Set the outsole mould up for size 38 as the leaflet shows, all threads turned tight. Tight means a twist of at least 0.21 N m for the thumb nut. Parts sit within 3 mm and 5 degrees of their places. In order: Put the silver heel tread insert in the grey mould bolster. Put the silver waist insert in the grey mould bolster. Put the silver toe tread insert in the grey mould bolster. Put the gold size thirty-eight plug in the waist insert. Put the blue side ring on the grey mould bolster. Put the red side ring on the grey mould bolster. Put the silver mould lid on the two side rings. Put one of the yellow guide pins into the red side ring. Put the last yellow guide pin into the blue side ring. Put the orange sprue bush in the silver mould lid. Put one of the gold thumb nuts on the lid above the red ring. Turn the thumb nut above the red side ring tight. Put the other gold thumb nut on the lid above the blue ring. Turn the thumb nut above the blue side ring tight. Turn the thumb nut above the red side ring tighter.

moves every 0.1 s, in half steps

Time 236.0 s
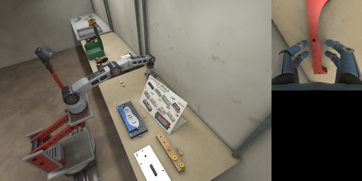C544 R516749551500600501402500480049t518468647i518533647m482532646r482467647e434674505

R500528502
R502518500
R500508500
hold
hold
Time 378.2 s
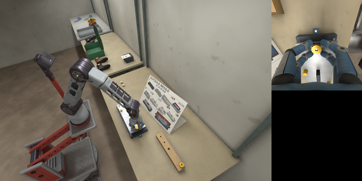C544 R477738396499600502413500451019t519482646i518518647m482518646r482482646e414608412

R500500500500378500500
R500500500500378500500
R500500500500378500500
R500500502500380500500
R500500502498380500500
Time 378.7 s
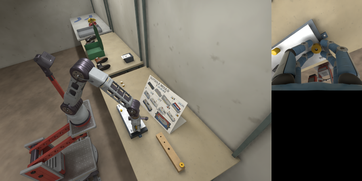C544 R477738396498600501503501400020t519482646i518518647m482518646r482482647e415608412

R500500500498378500500
R500500500500378502500
R500500500500378502500
R500500500500378500500
R500500500500378500500
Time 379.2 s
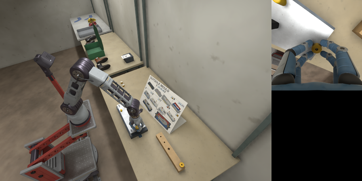C544 R477738396499600498590500456020t519482646i518518647m482518646r482482647e414607413

R500500500500380502500
R500500500500380502500
R500500500500378500500
R500500500500378500500
R500500500500378500500
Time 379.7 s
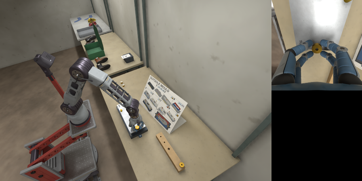C544 R477738396501600499581500559020t519482646i518518647m482518646r482482647e414607413

R500500500498378500500
R500500500498378500500
R500500500500378502500
R500500500500380502500
R500500500500380500500
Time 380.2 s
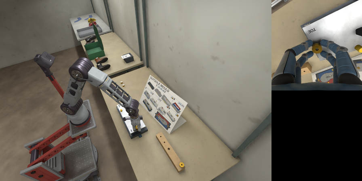C544 R477738396502600500485500599020t519482646i518518647m482518646r482482647e413607412

R498500500500378500500
R498500500500382500500
R500500500498404500500
R500500500498430500500
R500500500500462500500
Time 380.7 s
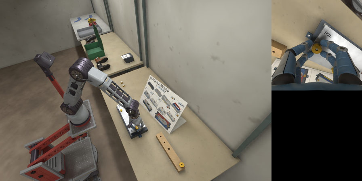C544 R477738396502600501415501553020t519482646i518518647m482518646r482482647e413607412

hold
R500500498500498500500
hold
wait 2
R502500502t500503500i500496500m500498501r500503500
R502500502500502500500t500505500i500494500m500496501r500505500
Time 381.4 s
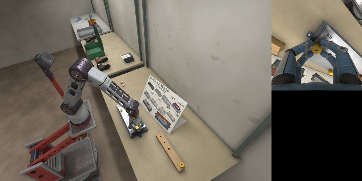C544 R477738396501600502410501543018t519483646i518517647m482518646r482483647e413607412

Rm500495500r500505500
R500500500500504500500t500505500i500496500m500494500r500505500
R500500500500514500500t500506498i500490496m500490496r500510497
R500500500500532500500t500513494i500479490m500480491r500519491
R500500500500568500500t500513493i500479489m500481490r500519490
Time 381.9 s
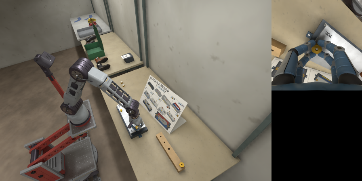C544 R477738396501600501415500553002t519491645i518509646m482509645r482491645e414607412

R500500500500600500500t499504498i500491496m500492497r500507497
R500498500500616500500t499501500i500495498m500496499
R500498500500620498500t499502500i500494498
R500498500500620498500t500504499i500492497m500493497r500507497
R500498500502622500500i500493497m500494497
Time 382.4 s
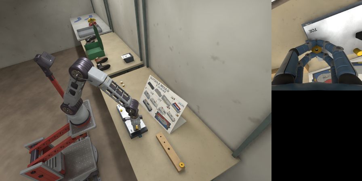C544 R477739397502600499498501600000t519493645i518506645m482507645r482493645e413607413

R500500500502622500500t500502499i500495497m500495498r500505498
R500500498500620500500t499501500i500497498m500497499r500503499
R500498500500620500500t499500500i500499499m500499500r500501500
R500500500500622498500t499499501i500498500m500500501
R500500500500622498500i500499500r500499500
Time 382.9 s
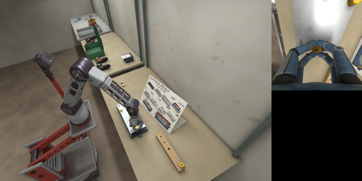C544 R477739396501600498587500549000t519493645i518507645m482508645r482493645e414607413

R500500500500620500500t500499501i500501500m500501500
R500500500500620500500i500501500
R500500500500622500500t500499500m500501500
R500500500500622498500r500499501
R500502498500620498500i500501501
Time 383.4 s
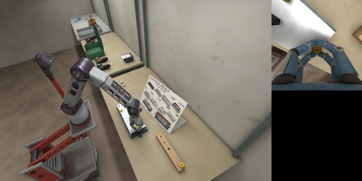C544 R477738396498600498584500446000t519492646i518508646m482509646r482492645e415608413

R500500498500620498500t499499501
R500502500502622500500
R500502500502622500500i500501500
R500502500500620500500
R500500500500620500500
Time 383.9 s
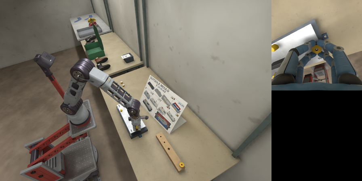C544 R477738396498600501492501400002t518490646i518508646m482509646r482492646e415608412

R500502500500620498500
R500502500500622498500i500501500
R500500500500622500500
R500500500500620500500
R500502500500616500500
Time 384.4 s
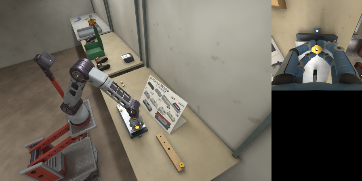C544 R477739396500600502408500461002t518491646i518509646m482510646r482492646e414608412

R500502500500596500500r500499500
R500500500500570500500
R500500500500538500500
R500500500500514500500
hold
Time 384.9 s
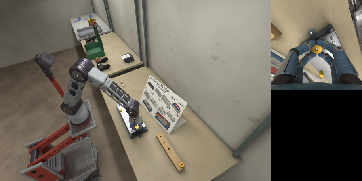C544 R477739396500600502401500513002t518491647i518509646m482510646r482491646e414607412

hold
Rt500499500i500501501m500501501r500498501
R500500500500498500500t500496500i500505501m500504501r500495501
R500500500500490500500t500493500i500508501m500507501r500492501
R500502500500474500500t500493500i500508500m500507500r500492500
R500502500500438500500m500505500
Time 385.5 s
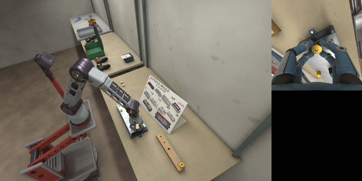C544 R477739396500600502400500499017t518483647i518516646m482516647r482484646e414607412

R500500500500402500500i500503500r500497500
R500498500500382500500
R500500500500378500500
R500500500498378500500
R502500500498378500500
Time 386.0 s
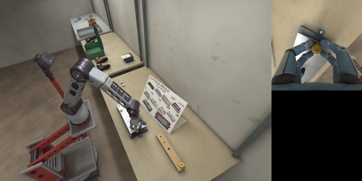C544 R477739396499600501451500413020t518482647i518518646m482518647r482482647e415608412

R502500500500378502500
R500500500500380502500
R500500500500380500500
R500500500500378500500
R500500500500378500500
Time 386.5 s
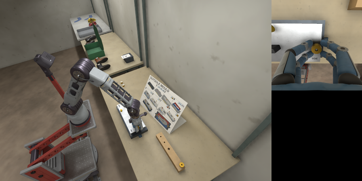C544 R477739396498600499554500416020t518482647i518518646m482518647r482482647e415608412

R500500500500378500500
R500500500500378500500
R500500502498378502500
R500500502498380502500
R500500500500380500500
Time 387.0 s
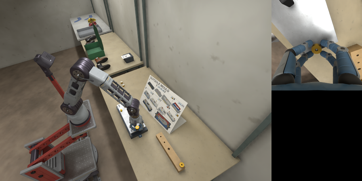C544 R477739397500600498600501509020t518482647i518518646m482518647r482482647e414607413

R498500498500378500500
R498500500500378500500
R500500500500378502500
R500500500500378502500
R500500500498378500500
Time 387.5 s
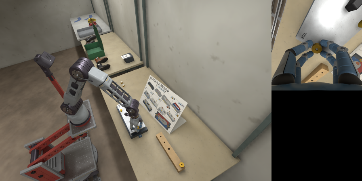C544 R477739396501600499538500592020t518482647i518518646m482518647r482482647e414607413

R500500500498378500500
R500500500500380502500
R500500500500380502500
R500500500500378500500
R500500500500382500500
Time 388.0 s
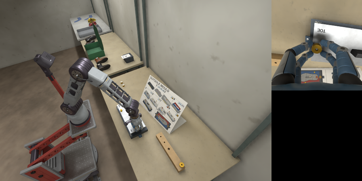C544 R477739396502600501436500577020t518482647i518518646m482518647r482482647e414607412

R500500498500404500500
R500500498500430500500
R500500500500462500500
hold
hold
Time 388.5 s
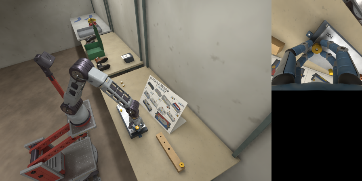C544 R477739396501600502410500543020t518482647i518518646m482518647r482482647e414607412

hold
Rt500503500i500497500m500496500r500503500
R498500500t500505500i500495500m500495500r500505500
Rt500505500m500495500
R500500500500504500500t500504500i500495500m500496500r500505500
R500500500500514500500t500503499i500495498m500494498r500505498
R500500500500532500500t500510496i500486494m500485494r500515494
